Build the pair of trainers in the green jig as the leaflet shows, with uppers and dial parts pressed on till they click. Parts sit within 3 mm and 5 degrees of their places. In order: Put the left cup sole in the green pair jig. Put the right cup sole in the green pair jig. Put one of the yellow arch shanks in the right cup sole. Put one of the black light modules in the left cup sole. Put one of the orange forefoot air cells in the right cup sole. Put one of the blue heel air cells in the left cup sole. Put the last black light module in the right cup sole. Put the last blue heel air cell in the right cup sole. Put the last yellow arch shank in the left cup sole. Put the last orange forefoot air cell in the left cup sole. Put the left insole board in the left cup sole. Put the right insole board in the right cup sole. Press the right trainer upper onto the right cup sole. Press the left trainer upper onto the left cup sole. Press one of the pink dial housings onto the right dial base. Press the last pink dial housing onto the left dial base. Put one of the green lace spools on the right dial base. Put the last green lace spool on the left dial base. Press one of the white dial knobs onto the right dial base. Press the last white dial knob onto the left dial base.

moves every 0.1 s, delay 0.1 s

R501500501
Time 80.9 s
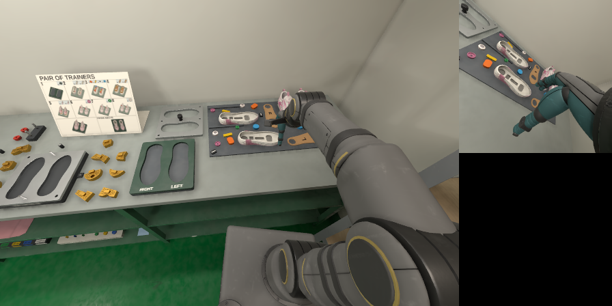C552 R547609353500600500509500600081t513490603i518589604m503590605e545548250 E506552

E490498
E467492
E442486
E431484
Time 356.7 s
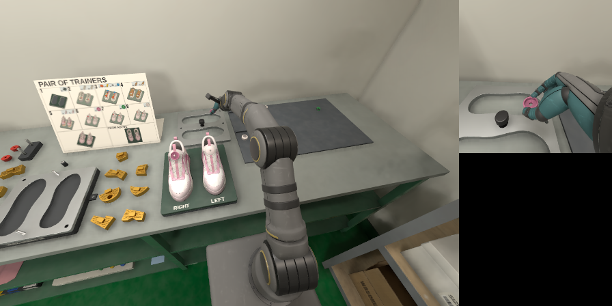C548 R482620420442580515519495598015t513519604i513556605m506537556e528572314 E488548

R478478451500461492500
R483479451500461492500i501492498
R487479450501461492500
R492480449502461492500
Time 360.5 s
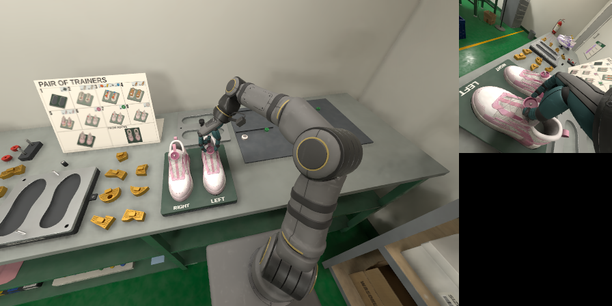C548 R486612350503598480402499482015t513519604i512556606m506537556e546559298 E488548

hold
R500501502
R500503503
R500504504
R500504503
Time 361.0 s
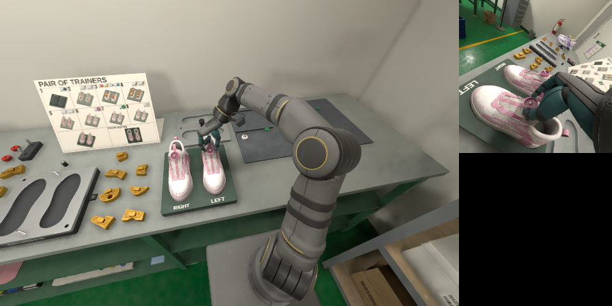C548 R486612351503598480402499482015t513519604i512556606m506537556e546559299 E488548

R500503502
Rt499503499i501496499m500500501
Rt500501500i500499500m500500501
Rt500499500i500501500m500500499
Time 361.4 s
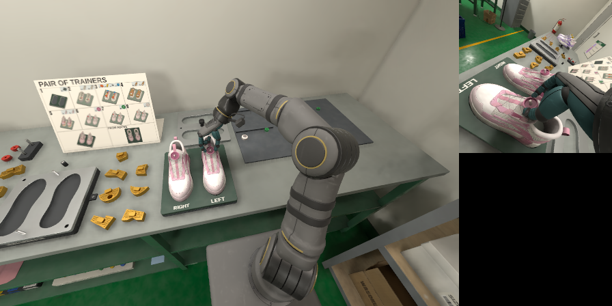C548 R486613351503598480402499482015t512519604i513556605m506537557e546560300 E488548

Ri500502500m500500499
Rt500498500i500502500
Rt500497500i500503500
Rt501496500i500504500
Rt501498500i500505500m500500503
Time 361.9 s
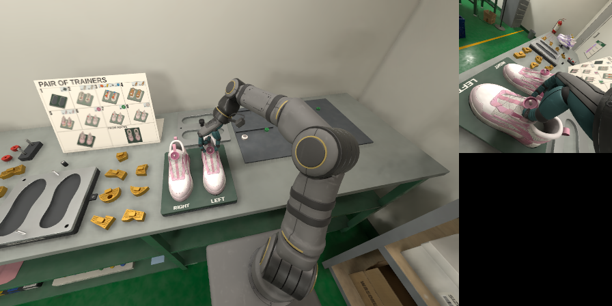C548 R486614351503598480402499482020t512516604i513559606m506537556e546560300 E488548

Rt501500500m500500505
Rt500501500
R501499500m500500503
R502496498m500500502
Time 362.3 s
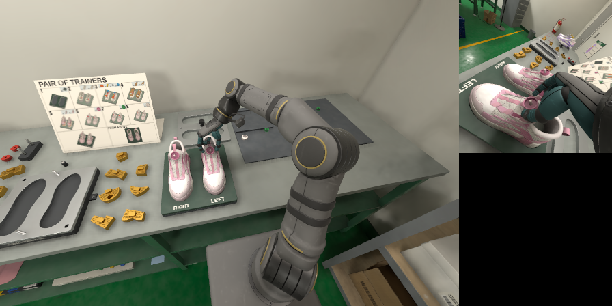C548 R486613351503598480402499482022t513515604i513564606m506537560e546560300 E488548

R503493496501500499500
hold
Ri500499500
hold
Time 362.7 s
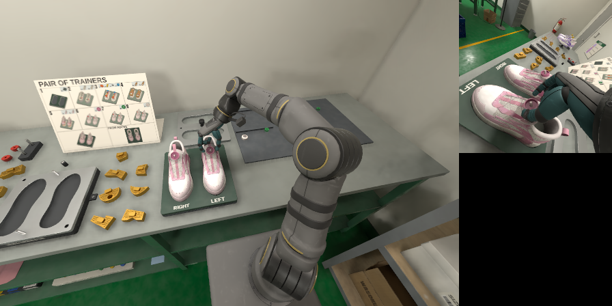C548 R487612350504598481402500482022t513515604i513564606m506537562e546559298 E488548

hold
Rt500505501i500494500
Rt500510501
Rt500507500i500494500
Rt500506500i500494500
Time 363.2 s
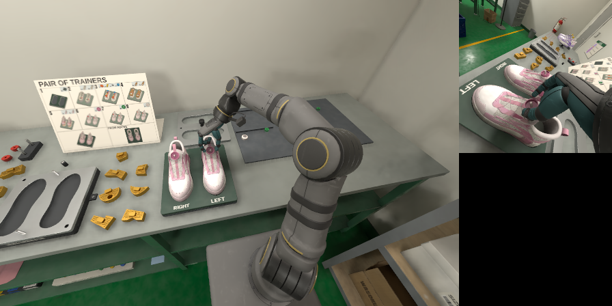C548 R487612350504598481402500482016t513519605i513559606m506537562e546559298 E488548

Rt500505498i501493498
Rt501517494i503482494m500500498
R500501501t500501500i500499500m500500501
R500503502
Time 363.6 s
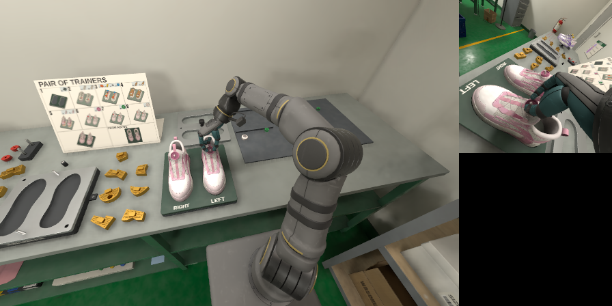C548 R487612350504598481402500482000t513532602i514545603m506537561e546559298 E488548

R500505504i498507502
R500507504i499504501
R500509505t499496501
R500512506t498495501i499506502
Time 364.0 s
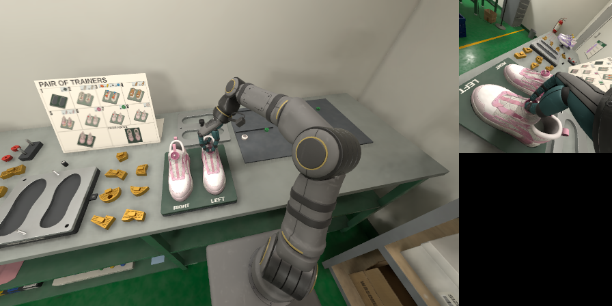C548 R486613351504598481402500482001t515529604i514549604m506537563e546560299 E488548

R500512506t496494501i498507502
Rt496493501i498509502
R501508504t495491502i498511503
R502501501t494491502i497513503e504500498
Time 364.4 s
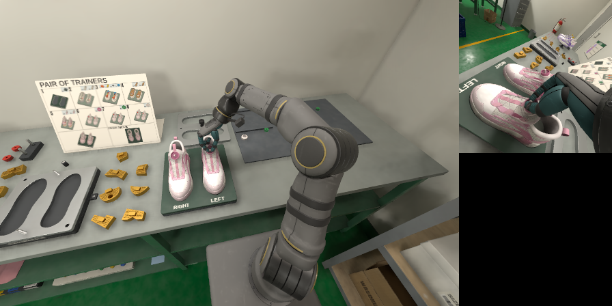C548 R486613352503598481402500482000t516530603i514547604m506537563e546560301 E488548

R502495498t493484502i497520502
R503489494t493479501i497525501
R502488492t494476500i497525500
R502492495i500509500
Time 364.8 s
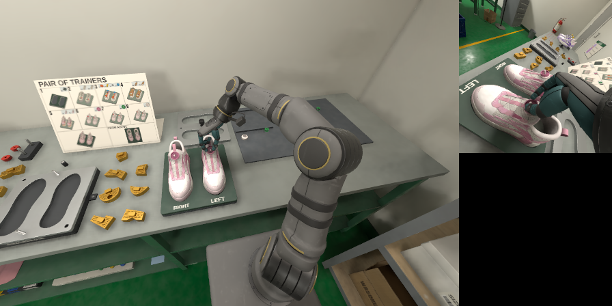C548 R486611350504598481402500482014t511522605i512560606m506537563e547559298 E488548

Rt502501500i501494500
Rt504508500i502490500
hold
Rt502506500
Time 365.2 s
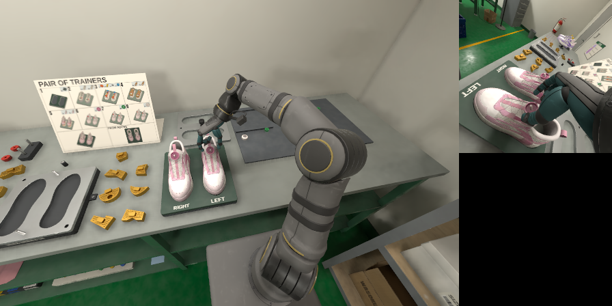C548 R487609349504598481402500482026t510512604i512565605m506537563e547558297 E488548

hold
Ri500499500
R500494499
R501484498
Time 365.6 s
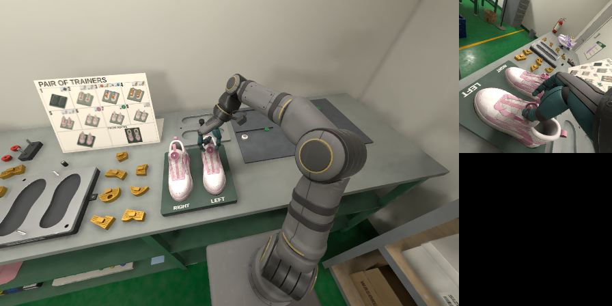C548 R487609349504598481402500482019t512517604i513562605m506537563e547558297 E488548

R500477505500506500500
R499476517500516500500
R498484531500527500500
R497497541500534501500
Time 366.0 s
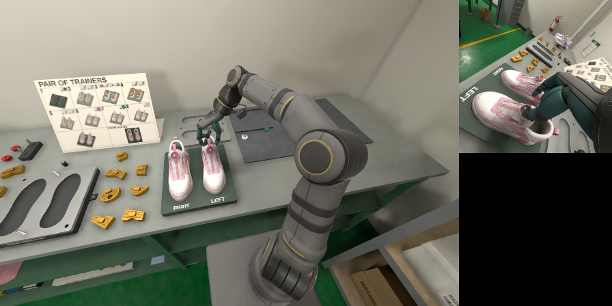C548 R487603351503598481401501490019t512518604i513561605m506537563e546557296 E488548

R499507546500537501500
R502512548500538501500
R506513549500539500500
R510514549500539500500
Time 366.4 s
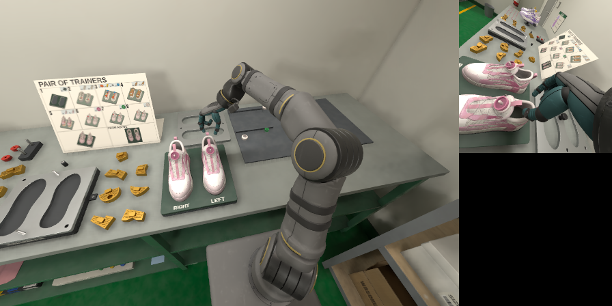C548 R486603366494598481405500532019t512518604i513561605m506537563e545558297 E488548

R514514549501539500500
R519514548501539500500
R523513545501539500500
R527513543501539500500
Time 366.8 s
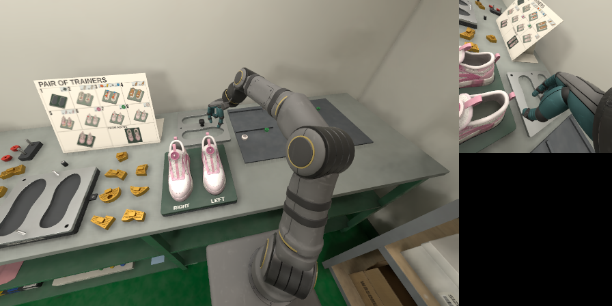C548 R490608383486598486431501573019t512518604i513561605m506537563e543559300 E488548

R531513540501539500500
R534514538501539500500
R537514534501539500500
R540514531501539500500
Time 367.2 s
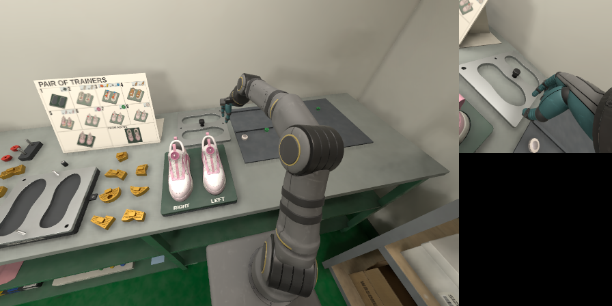C548 R502614400480598495478501598019t512518604i513561605m506537563e539561302 E488548

R542513527501539499500
R544513523500539499500
R545513518500539499500
R546513513501539499500
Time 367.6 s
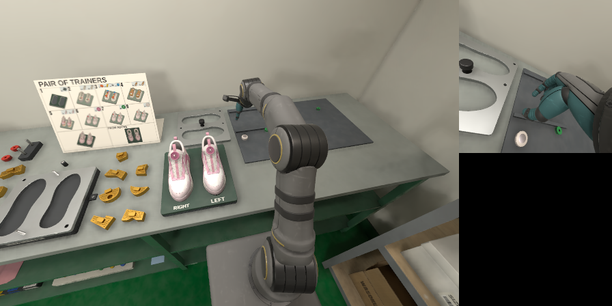C548 R514618409480598503520501598019t512518604i513561605m506537563e535562304 E488548

R546514509501540499500
R545514505501540499500
R544514500500539499500
R544513496500539499500
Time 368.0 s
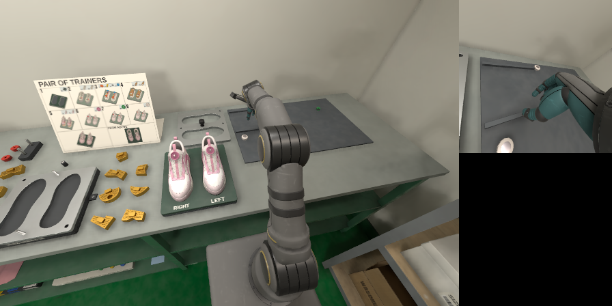C548 R531622413484598513564500577019t512518604i513561605m506537563e530565308 E488548

R542516493500538499500
R540521492500537499500
R531524494500528499500
R518523496500516500500
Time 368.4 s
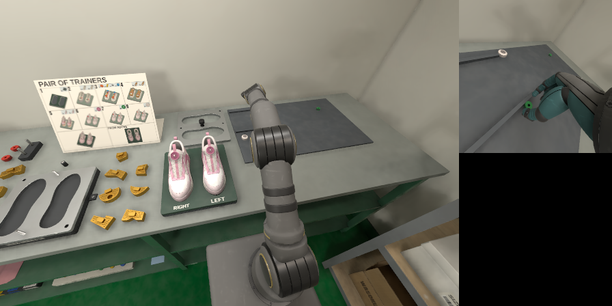C548 R546628411491598519592500540019t512518604i513561605m506537563e526570312 E488548

R507517498500506500500
R501509499
hold
hold
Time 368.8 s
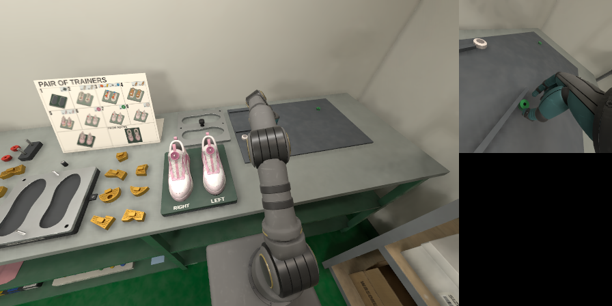C548 R550635410494598520597500526019t512518604i513561605m506537563e526573315 E488548

R500501500
R500505501
R500511502
R500514503e502506505
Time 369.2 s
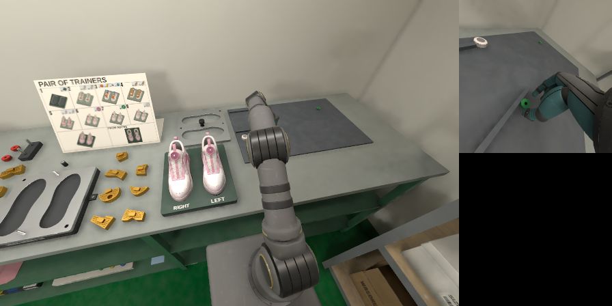C548 R550637411494598520597500526019t512518604i513561605m506537563e525574315 E488548

R500515503e502506505
R501510502e502504504
R501505501
hold
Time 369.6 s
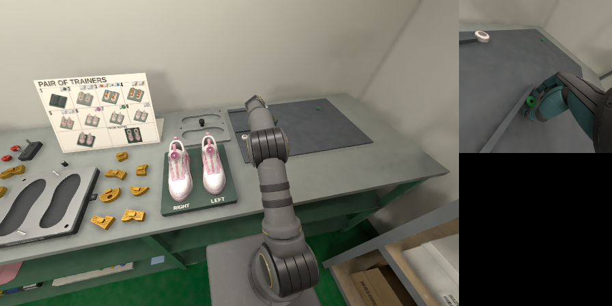C548 R550640412494598520597500526019t512518604i513561605m506537563e526575317 E488548

Rt500502500i500498500
Rt500504500i500496500
Ri500496500
Rt500505500i500496500
Rt500505500i500496500
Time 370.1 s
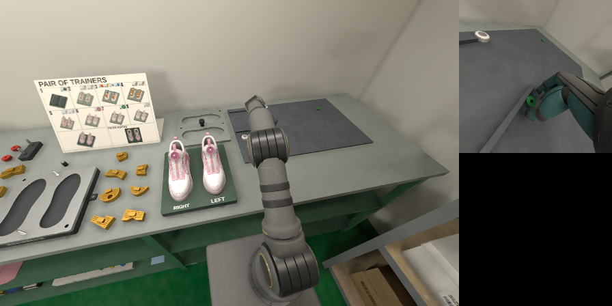C548 R550640412494598520597500526016t513519604i513558605m506537563e526575317 E488548

Rt500505500i500496500
Rt500505500i500496500
Rt500505500i500496500
Rt500506500i500495500
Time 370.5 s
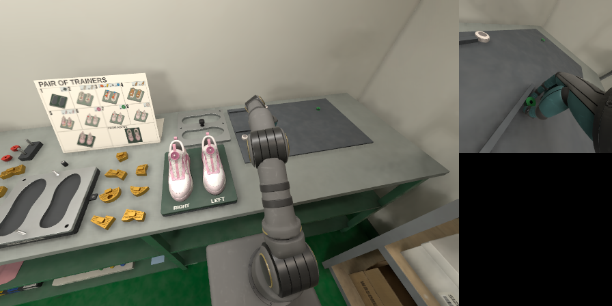C548 R550640412494598520597500526010t513522605i513554605m506537563e526575317 E488548

Rt500504499i500498499m499500499
Rt500507498i501495498m500500498
Rt500508498i501495498m500500497
Rt500509498i501494499
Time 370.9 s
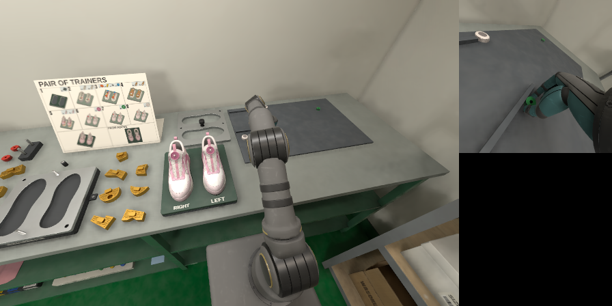C548 R550640412494598520597500526008t513524605i513551605m505537562e526575317 E488548

Rt500508498m500500497
hold
Rm500500497
Ri501494498
